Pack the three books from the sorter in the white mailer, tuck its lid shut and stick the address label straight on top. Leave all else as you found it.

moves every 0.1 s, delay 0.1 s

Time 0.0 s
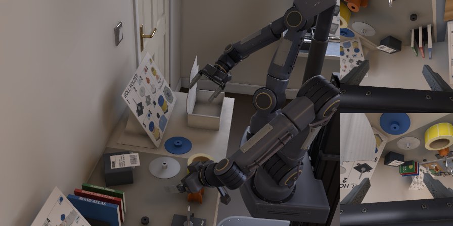C535 R535730601436557449568511427110e627647605 L512728472441561553434502425110e604647466

hold
B495500499
B483500495
R503499500 L503499500 B468500490
B455500486
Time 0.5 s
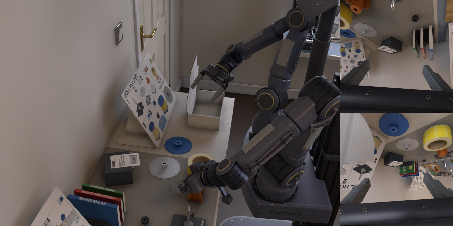C535 R542730602435557449567510426110e636647604 L517729473442561554432502426110e611647466

B448500485
B448500485
B455500487
B466500490
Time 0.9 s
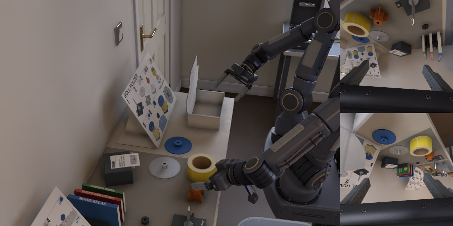C535 R568730603433557452563511423110e660647601 L537728475445561557429502429110e629647464

B483500495
hold
hold
hold
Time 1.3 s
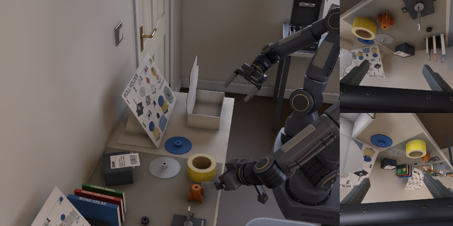C535 R572730603433557453563511423110e665647601 L540729476445561557429502430110e632647463

hold
hold
hold
hold
R504501507511490505460 L488502500492506506460
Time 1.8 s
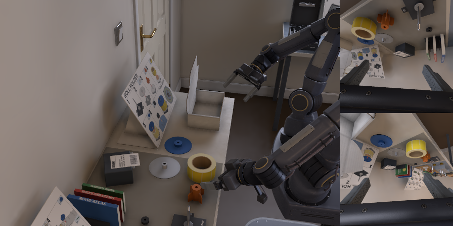C535 R573730603432557453563511423110e665647600 L541729475445561557429502430110e632647463

R508502515522479510460 L475505499485512513460
R509503520527473513460 L467507499481516516460
R509503521528471514500 L466507499479516516500
R510503521528469515460 L467507499479516516460
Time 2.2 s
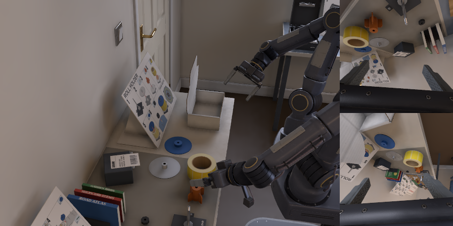C535 R576731609438562452578542454096e663647603 L529731475444564553419473447099e623648458

R511504522527468515461 L467507499479517516460
R511504522526467515500 L466507499479517516460
R511503522526466516500 L466507499478517515469
R511503521524465516500 L467507499478518514500
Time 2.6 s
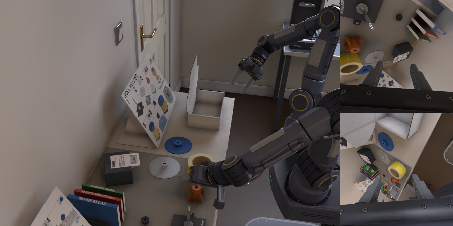C535 R580733619447569450572567517050e659647607 L514735475442566547420442483041e611652454

R511503521523465515500 L467507499478518514500
R511503522523463516500 L465507499478518514500
R511503521521463516500 L467506499478518513500
R511503522520462516500 L466506499477518513500
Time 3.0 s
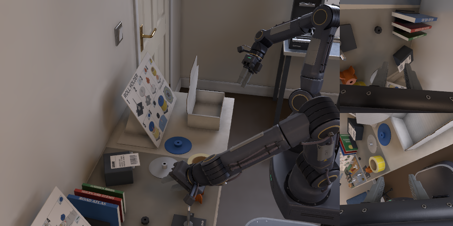C535 R585734628458575449531565570050e654648611 L499738474440569541435428526032e599656452

R511503522518462515500 L467507498478518512500
R512503521516461516500 L467507499478518512500
R512503522515460516500 L466507498477519512500
R512503522514460516500 L467506499477519511500
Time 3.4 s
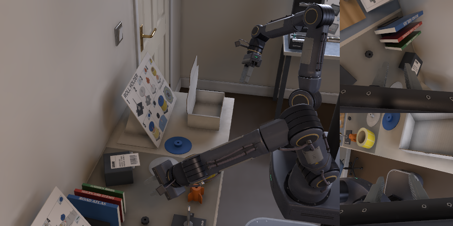C535 R589736638469580448470544585050e647649616 L483742474438571534461435565032e587662452

R512502521513460516500 L467506498477518510500
R512502522512458517500 L466506499476519510500
R511503521510459516500 L468507498477519509500
R511503520508462515500 L467507498477519509500
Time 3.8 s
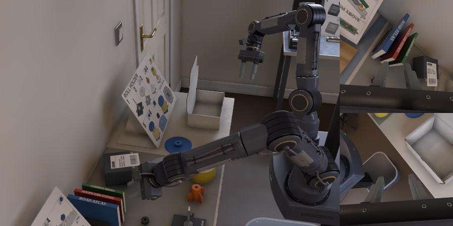C535 R594737648482583448417516554050e641651621 L468745473436572527493460591032e575670455

R509501516505469512500 L468506498477518508500
R506500509503481507500 L470506499478517507500
L474505499481515506500
L486502499489509503500
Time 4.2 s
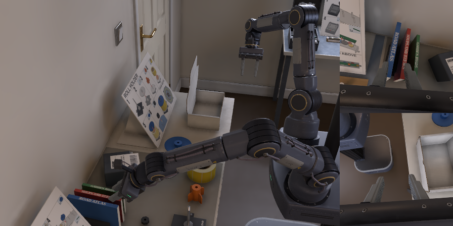C535 R597738654490585448402500520050e638653623 L454748473435573520522493597032e565678458

L496499500
hold
R501500500 L501500499
hold
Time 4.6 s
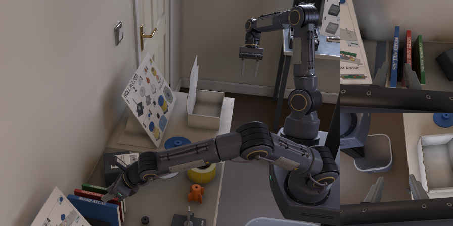C535 R597738653490585448402500520050e638653623 L452748472435574519528500596032e564679459

hold
R502499499
L502499499
hold
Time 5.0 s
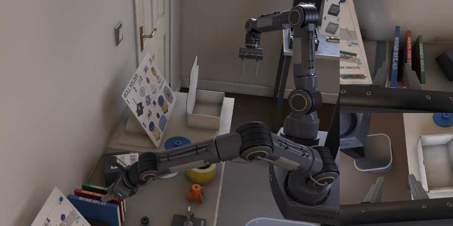C535 R597738653490585448402500520050e638652623 L452748472435574519527500596032e564679459

hold
L501499500
hold
L496504501500500501500
L486512503
L478521505
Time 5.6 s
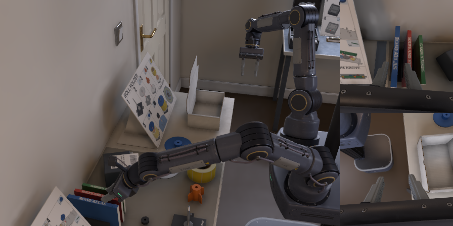C535 R597738653490585448402500520050e638652623 L450750473434573519527500596032e561682459

L474526506
L476526506
L479523506
L486515504
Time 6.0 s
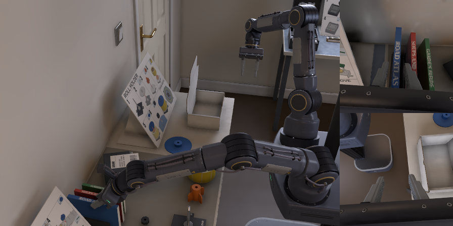C535 R597738653490585448402500520050e638652623 L439761475435573519527500596032e552697464

L494506501
hold
hold
L501499500500500500468
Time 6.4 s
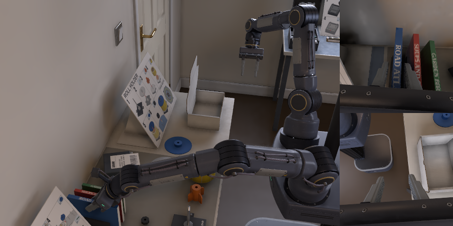C535 R597738653490585448402500520050e638652623 L436764476434573519527500596032e550700465

hold
hold
hold
hold
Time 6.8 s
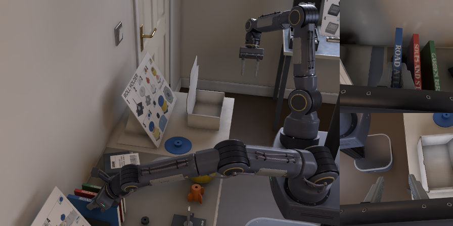C535 R597738653490585448402500520050e638652623 L436764476434573519527500596015e550700465

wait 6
L502498499
hold
hold
L500498500
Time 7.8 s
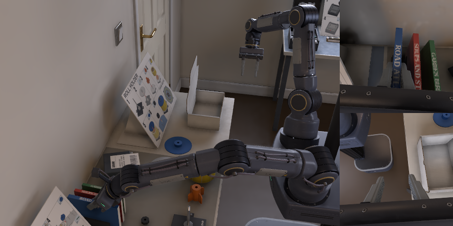C535 R597738653490585448402500520050e638652623 L436764476434573519527500596015e551699465

L501496500
L508484498
L515469496
L519456494
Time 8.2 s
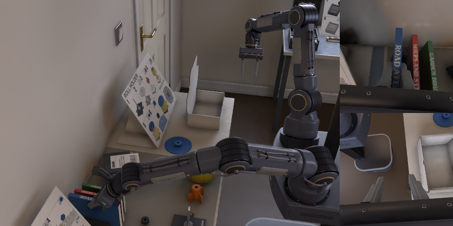C535 R597738653490585448402500520050e638652623 L439758475434573518527500596015e553693464

L520449494
L518444495500501500500
L518441499499502500500
L528453515497509500500
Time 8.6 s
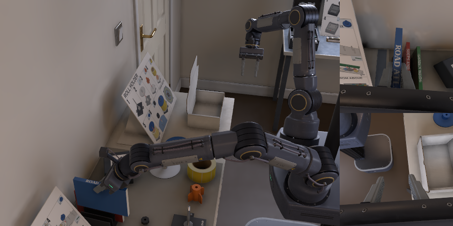C535 R597738653490585448402500520050e638652623 L447735473435573519529501596015e563678462

L540468533495516500500
L545483544494519500500
L547492549494521500500
L547498551495523501500
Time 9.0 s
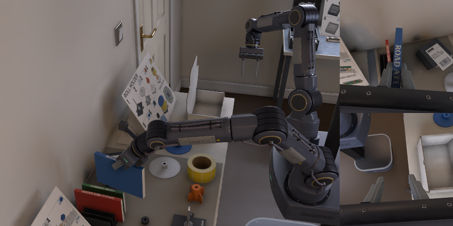C535 R597738653490585448402500520050e638652623 L465726491441575529553509584015e576665461

L546501550496523502500
L547502551496523503500
L547502550496522503500
L547502551497522504500
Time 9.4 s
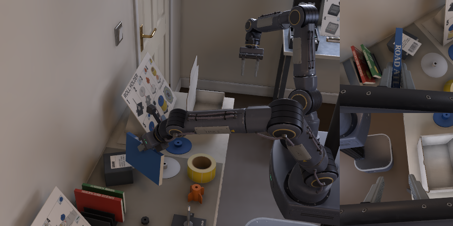C535 R597738653490585448402500520050e638652623 L486727513450575543578516561015e585660460

L546501550498522505500
L546501549498522506500
L546501549498522507500
L547502550499522507500
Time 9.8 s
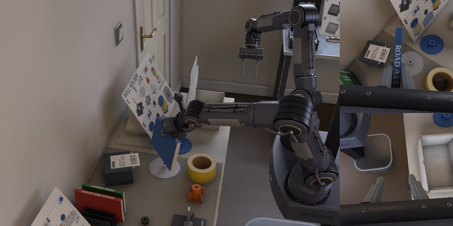C535 R597738653490585448402500520050e638652623 L506728536460573555591526531015e589657460

L546501549500521508500
L545501550500519509500
L545502552501519509500
L542503553501517508500
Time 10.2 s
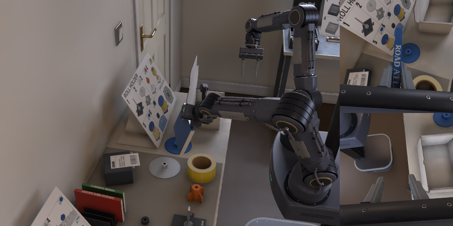C535 R597738654490585448402500520050e638652623 L525729559470569566592538503015e587657463

L537505553501514507500
L535506555501512506500
L533507558502510506500
L529508559502508505500
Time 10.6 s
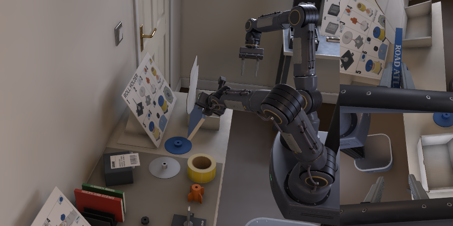C535 R597738654490585448402500520050e638652623 L540732584476565572587547487015e582657478

L525509558501505503500
R501499499 L521510559500503502500
L519511561
L516511560501500501500
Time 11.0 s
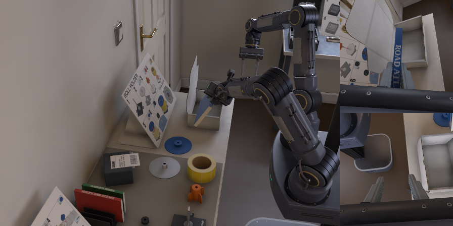C535 R597738654490585448402500520050e638652623 L550737610479564574585549481015e583658504

L515511560
L515511559
L515511558
L512509549
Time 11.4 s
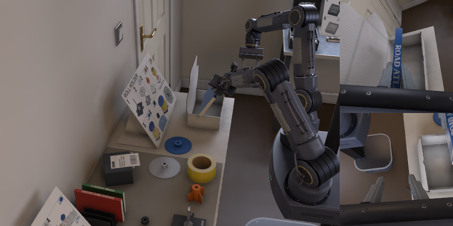C535 R597738654490585448402500520050e638652623 L557743637479564574585550481015e588666528

L508506535
L504502517
L500499504
hold
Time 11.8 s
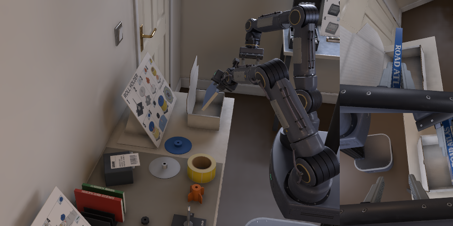C535 R597738654490585448402500520050e638652623 L559745647478563574585550482015e591670537

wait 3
L500498498
hold
L500498498
hold
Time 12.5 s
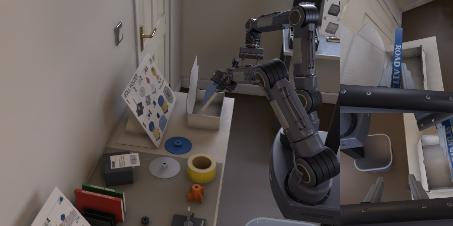C535 R597738654490585448402500520050e638652623 L559745647478563574585550482015e591670537

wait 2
L494510500
L487522502
L483529503
L482531503
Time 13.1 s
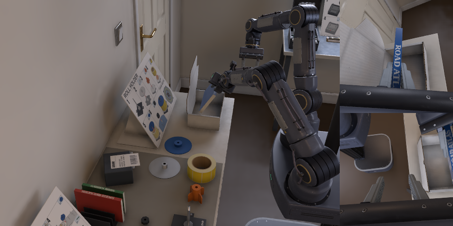C535 R597738654490585448402500520050e638652623 L555752648478564574585550482015e586676539

L484528502
L487522502
L491516501
L493513500500500500540
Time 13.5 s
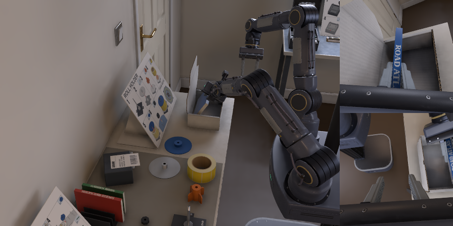C535 R597738654490585448402500520050e638652623 L548764649478563574585550482015e580685542

L497506499500500500540
L499500499500500501540
L501499498500500501540
L501499499500500500540
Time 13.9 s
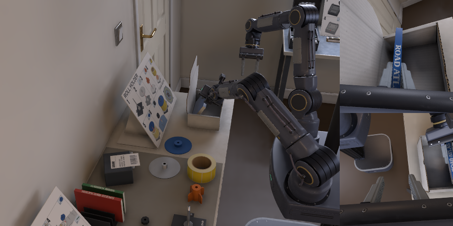C535 R597738654490585448402500520050e638652623 L546767649478563574584550482022e579687542

L501499499500499500540
L500499499500500500537
hold
hold
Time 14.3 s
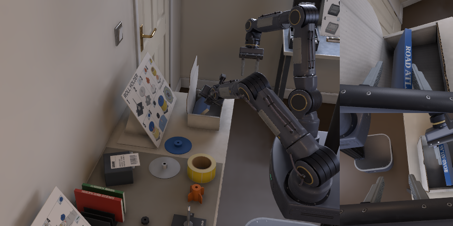C535 R597738654490585448402500520050e638652623 L546767649478563574585550482059e579687542

hold
hold
hold
L501500498500499499500
L504506497496499495500
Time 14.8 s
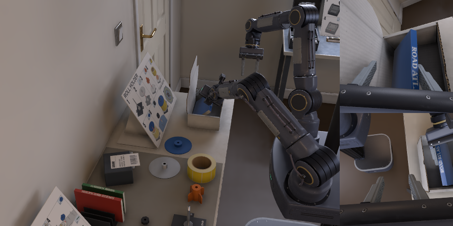C535 R597738654490585448402500520050e638652623 L546767649478564574585550482080e579687543

L507513497491498490500
L507516496489497487500
L507515496489498487500
L508515495488498487500
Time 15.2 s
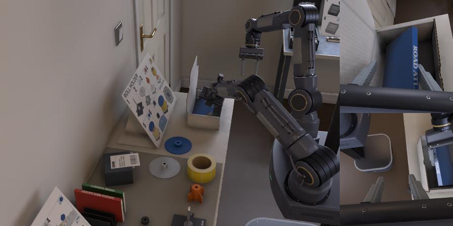C535 R597738654490585448402500520050e638652623 L549773648487575564592534479080e577693544

L508514495488497487500
L508514496488497488500
L507513496489497490500
L505507497493498494500
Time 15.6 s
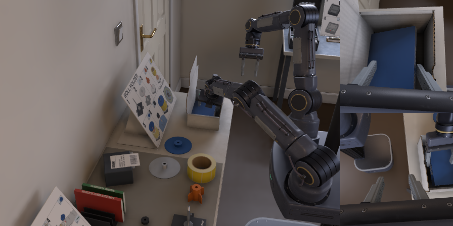C535 R597738654490585448402500520050e638652623 L552780647500587549597512479080e577702549

hold
hold
hold
hold
hold
